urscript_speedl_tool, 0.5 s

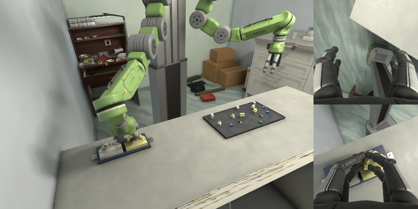R -147 452 545, 0 85 53, 100 0 0, 0, tips 18 -7 146, 18 6 146, -18 12 147, -18 -13 147. L 660 382 1009, 0 100 0, -66 0 -75, 126, tips 18 74 147, 18 -74 147, -18 -74 147, -18 74 147. Base. Camera 504, -4 50 86, 100 7 0

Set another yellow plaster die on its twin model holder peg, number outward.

speedl(in_tool([0.000, 0.000, 0.000, 0.00, 0.00, 0.00]), a=5) # right
rq_move(222) # right
set_thumb([0.000, -0.023, 0.004]) # right
set_index([0.000, 0.026, 0.004]) # right
set_middle([0.000, 0.024, 0.005]) # right
set_ring([0.000, -0.022, 0.005]) # right
speedl(in_tool([0.000, 0.000, 0.000, 0.00, 0.00, 0.00]), a=5) # left
rq_move(0) # left
set_thumb([0.000, 0.000, 0.000]) # left
set_index([0.000, 0.000, 0.000]) # left
set_middle([0.000, 0.000, 0.000]) # left
set_ring([0.000, 0.000, 0.000]) # left
set_base([0.000, 0.000, 0.000])
